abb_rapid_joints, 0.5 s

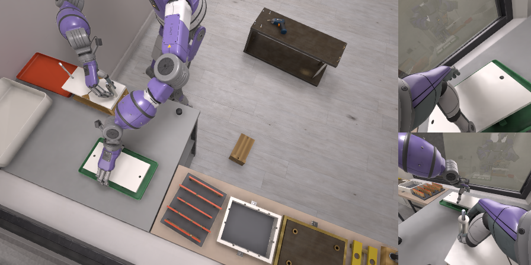R joints 73 20 -68 104 48 -56 54, 440 141 920, -26 46 -85, 87 49 0, 17, tips 15 31 124, 21 63 125, 4 63 125, -12 59 122. L joints 96 44 -99 60 55 -39 59, 651 361 819, 0 0 -100, -94 -34 0, 96, tips 15 34 108, 21 -128 109, 4 -129 110, -12 -129 106. Torso joints 450. Base. Camera 557 739 1721, -28 -22 -94, -68 73 3
T_ROB_R: MoveAbsJ [73.3,19.9,-67.5,103.9,47.5,-56.5,54.5], vmax, fine, tool0;
T_ROB_R: g_MoveTo 17.3;
T_ROB_R: Set_thumb [15.1,30.7,123.5];
T_ROB_R: Set_index [20.9,63.3,125.5];
T_ROB_R: Set_middle [3.9,62.7,124.8];
T_ROB_R: Set_ring [-12.4,58.9,121.6];
T_ROB_L: MoveAbsJ [96.0,44.1,-99.2,60.2,54.6,-39.3,59.2], vmax, fine, tool0;
T_ROB_L: g_MoveTo 96.0;
T_ROB_L: Set_thumb [15.1,34.5,108.0];
T_ROB_L: Set_index [21.1,-127.7,108.7];
T_ROB_L: Set_middle [3.9,-128.7,110.0];
T_ROB_L: Set_ring [-12.3,-129.0,106.3];
Set_torso [450.3];
Set_base [0.0,0.0,0.0];

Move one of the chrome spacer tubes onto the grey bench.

T_ROB_R: MoveAbsJ [77.7,19.6,-64.8,107.5,50.9,-62.5,57.0], vmax, fine, tool0;
T_ROB_R: g_MoveTo 2.1;
T_ROB_R: Set_thumb [17.0,44.9,119.5];
T_ROB_R: Set_index [20.9,52.8,122.5];
T_ROB_R: Set_middle [4.0,58.5,123.8];
T_ROB_R: Set_ring [-12.4,58.8,121.6];
T_ROB_L: MoveAbsJ [96.0,44.2,-99.2,60.2,54.6,-39.3,59.2], vmax, fine, tool0;
T_ROB_L: Set_thumb [15.2,34.4,108.0];
T_ROB_L: Set_index [21.0,-127.8,108.6];
T_ROB_L: Set_middle [3.9,-128.7,110.1];
Set_base [0.0,-0.1,0.0];
